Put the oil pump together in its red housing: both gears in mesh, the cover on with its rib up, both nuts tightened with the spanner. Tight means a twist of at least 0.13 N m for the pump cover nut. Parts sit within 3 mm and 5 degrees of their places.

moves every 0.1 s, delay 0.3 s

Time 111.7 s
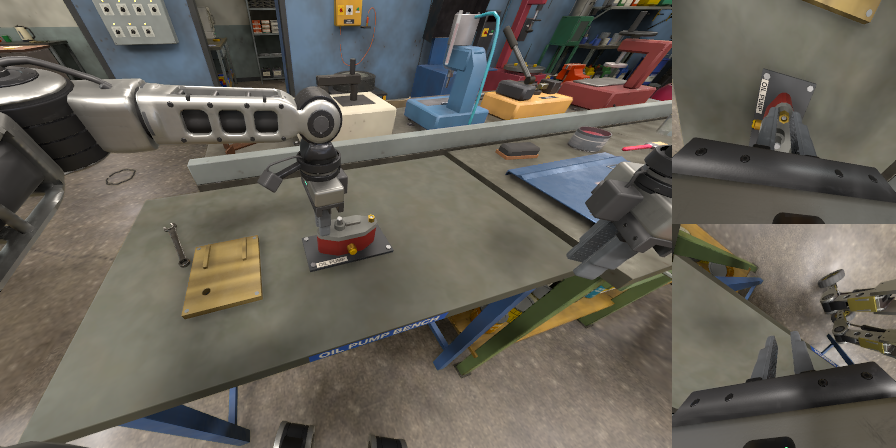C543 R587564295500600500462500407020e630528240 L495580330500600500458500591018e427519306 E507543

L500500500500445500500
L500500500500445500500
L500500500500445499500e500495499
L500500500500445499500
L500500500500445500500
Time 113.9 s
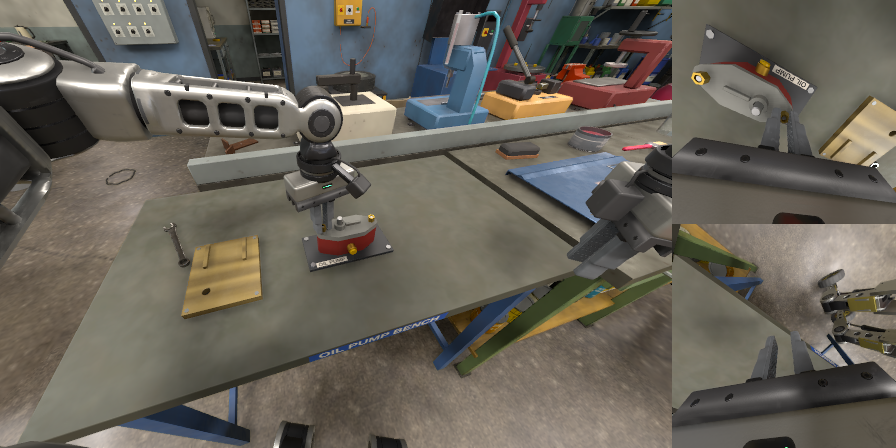C543 R587564295500600500462500407020e630528240 L495580329500600500410500456011e427516306 E507543

L500500500500555500500
L500500500500555500500
L500500500500555500500e501503501
L500500500500555500500
L500500500500555500500
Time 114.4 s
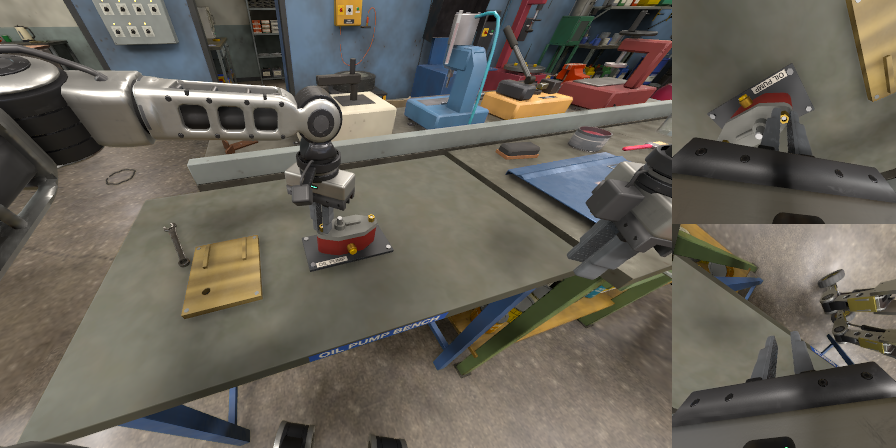C543 R587564295500600500462500407020e630528240 L495580330500600500415500552011e427518306 E507543

L500500500500555500500e499503500
L500500500500555500500
L500500500500555500500
L500500500500555500500e501504501
L500500500500555500500
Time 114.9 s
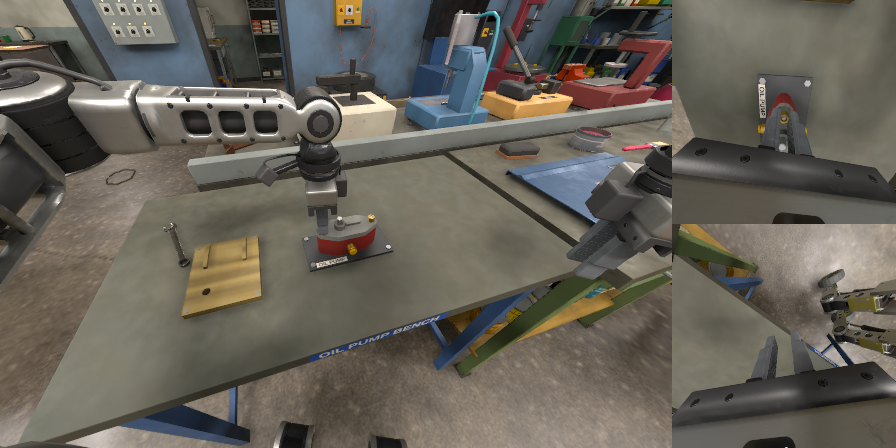C543 R587564295500600500462500407020e630528240 L495580329500600500498500600011e426520307 E507543

L500500500500555500500
L500500500500555500500e500501500
L500500500500555500500
L500500500500555500500
L500500500500555500500e499502500
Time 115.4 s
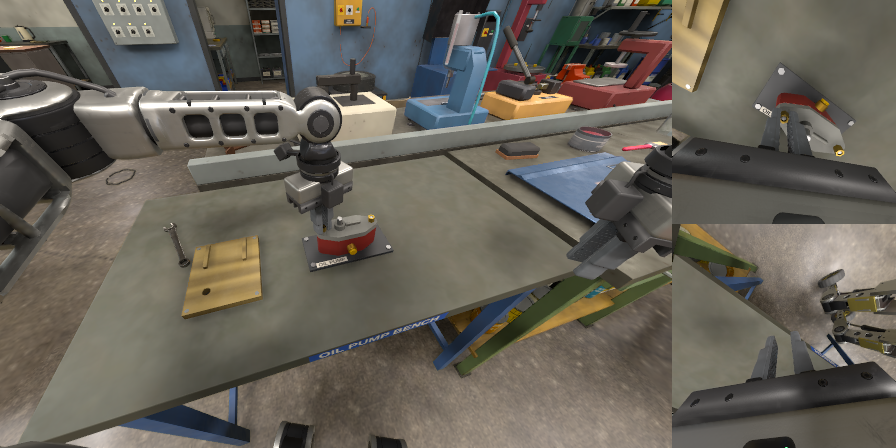C543 R587564295500600500462500407020e630528240 L495580330500600500584500555011e426523307 E507543

L500500500500555500500
L500500500500555500500
L500500500500555500500e500501500
L500500500500551500500
L500500500500532500500
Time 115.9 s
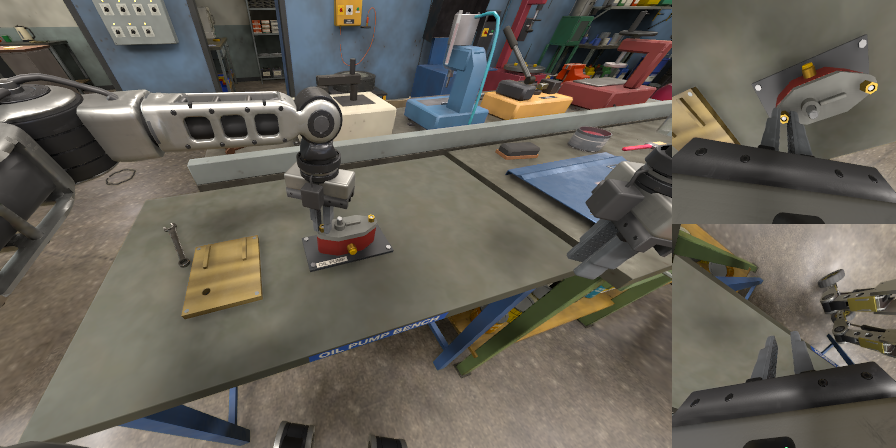C543 R587564295500600500462500407020e630528240 L495580330500600500591500459011e426523307 E507543

L500500500500512500500
hold
hold
L500500500500500500510
L500500500500500500507
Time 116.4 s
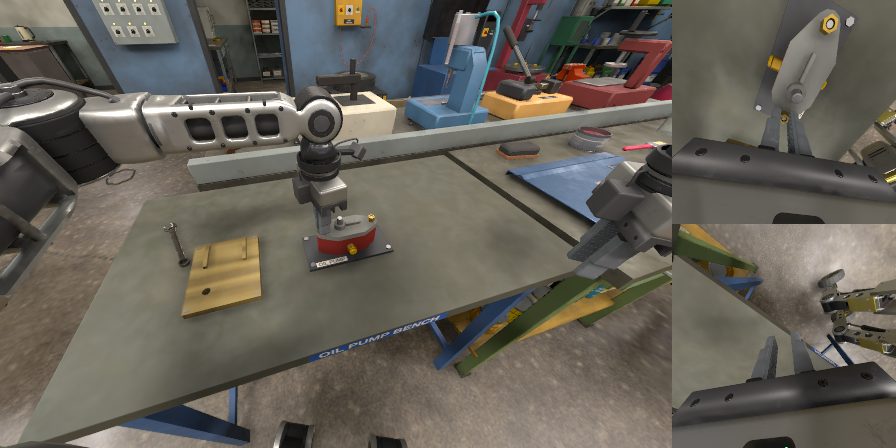C543 R587564295500600500462500407020e630528240 L495580330500600500544500410011e426524307 E507543

hold
hold
L500500500500497500500
L500500500500481500500
L500500500500463500500
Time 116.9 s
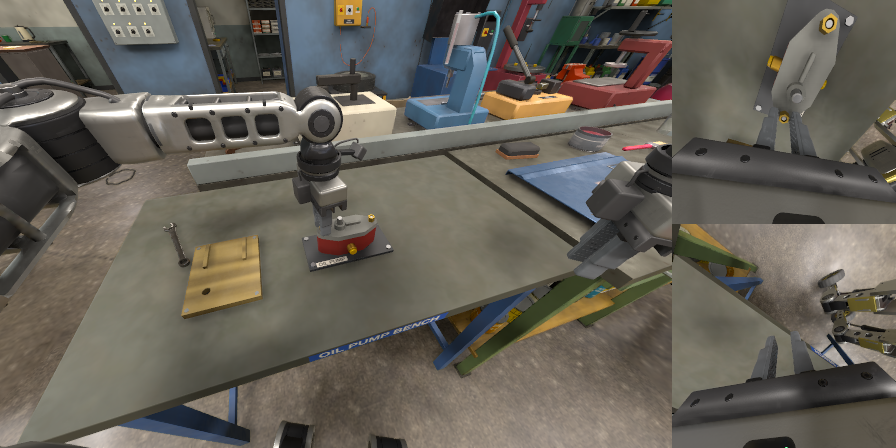C543 R587564295500600500462500407020e630528240 L495580330500600500544500410018e426524307 E507543

L500500500500454500500e501496500
L500500500500452500500
L500500500500452500500
L500500500500453500500
L500500500500453500500e501497500
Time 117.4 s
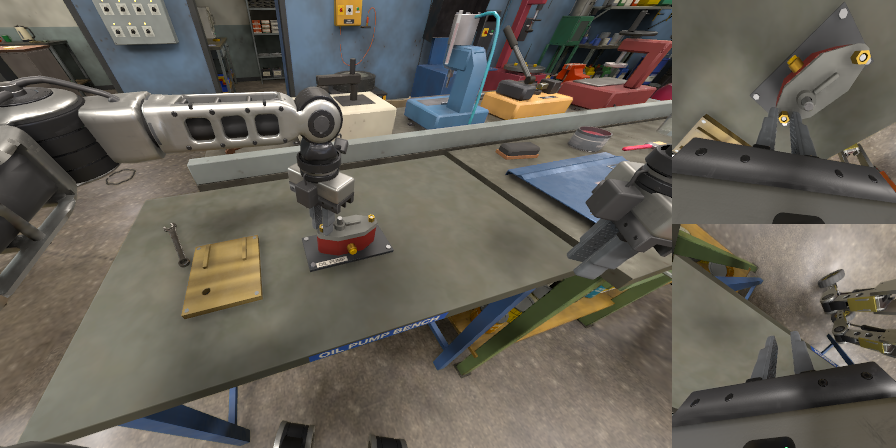C543 R587564295500600500462500407020e630528240 L495580330500600500583500445018e426524307 E507543

L500500500500452500500
L500500500500452500500
L500500500500452500500e499495499
L500500500500453500500
L500499500500456500500
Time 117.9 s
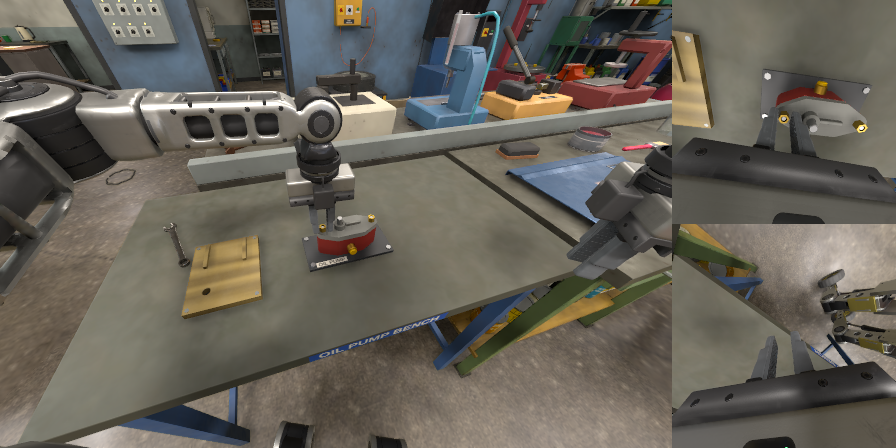C543 R587564295500600500462500407020e630528240 L495580330500600500596500529018e426523307 E507543

L500500500500472500500
L500500500500489500500
hold
L500500500500500500482
hold
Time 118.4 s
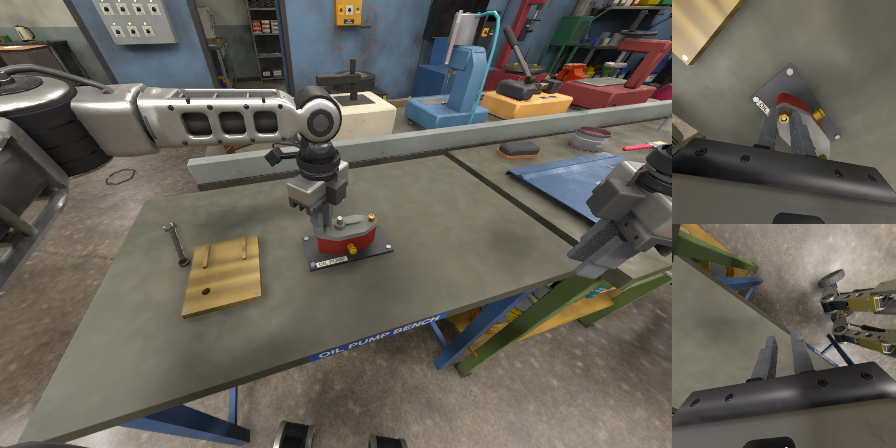C543 R587564295500600500462500407020e630528240 L495580330500600500556500583018e426521307 E507543

hold
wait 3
L500500500500520500500
L500500500500539500500e500500500
L500500500500547500500
L500500500500548500500
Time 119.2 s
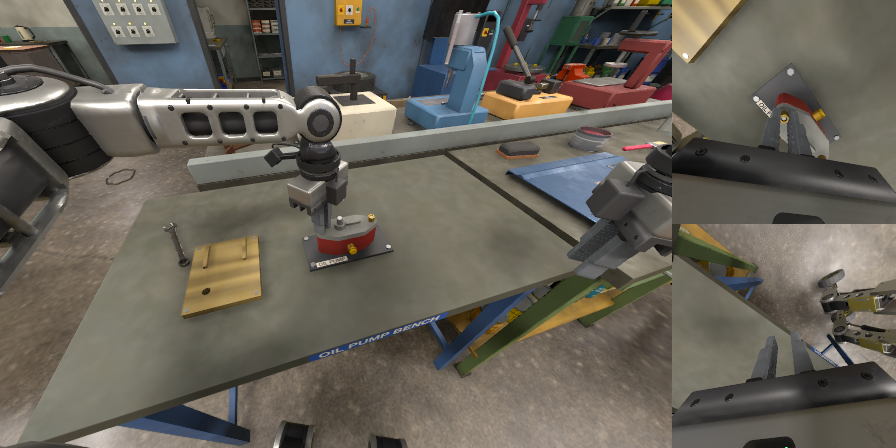C543 R587564295500600500462500407020e630528240 L495580330500600500556500583011e426521307 E507543

L500500500500549500500
L500500500500548500500e500500500
L500500500500548500500
L500500500500548500500
L500500500500548500500
